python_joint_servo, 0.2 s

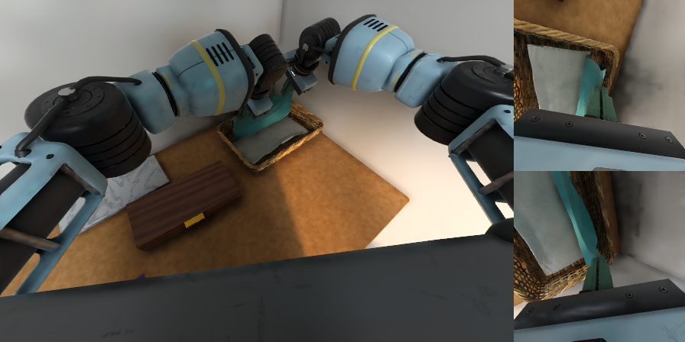R joints 115 22 -90 54 -96 61 -85, 750 -173 132, 42 18 -89, 77 44 46, 2. L joints 116 -9 -93 50 63 -87 0, 658 -24 131, 39 23 -89, 77 44 45, 2. Torso joints 395. Base. Head -7 56. Camera 189 -8 506, 55 -7 -83, -12 -99 0
right.servo_j([2.005, 0.381, -1.569, 0.940, -1.681, 1.060, -1.489])
right.gripper.move(0.002)
left.servo_j([2.022, -0.149, -1.621, 0.871, 1.104, -1.514, 0.000])
left.gripper.move(0.002)
torso.move(0.395)
base.move(0.000, 0.000, 0.000)
head.move(-0.119, 0.979)

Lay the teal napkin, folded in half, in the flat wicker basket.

right.servo_j([1.996, 0.419, -1.585, 1.006, -1.693, 1.075, -1.457])
right.gripper.move(0.000)
left.servo_j([2.001, -0.148, -1.617, 0.904, 1.115, -1.523, 0.032])
left.gripper.move(0.000)
